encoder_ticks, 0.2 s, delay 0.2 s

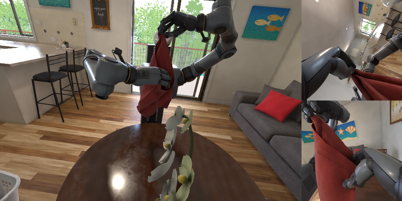R joints 107 70 -105 77 10 88 139, 495 -104 1144, -70 45 -56, 34 89 29, 68, tips 17 4 124, 27 89 125, 6 88 125, -16 86 121. L joints 134 62 -88 78 -160 -64 -87, 422 -87 1318, 6 -78 -62, 59 53 -61, 0, tips 15 -46 120, 24 -55 125, 6 -56 125, -13 -49 121. Torso joints 493. Camera 1040 -213 1327, -88 15 -45, 12 99 9
3264,2850,854,2929,2165,3045,3626,68,17,4,124,27,89,125,6,88,125,-16,86,121,3576,2751,1049,2940,223,1324,1054,0,15,-46,120,24,-55,125,6,-56,125,-13,-49,121,493

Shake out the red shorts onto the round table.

3261,2856,855,2946,2162,3034,3621,52,16,15,124,27,82,125,6,80,125,-16,79,121,3577,2751,1049,2940,223,1323,1054,0,21,-69,108,22,-36,116,6,-45,120,-13,-49,121,493
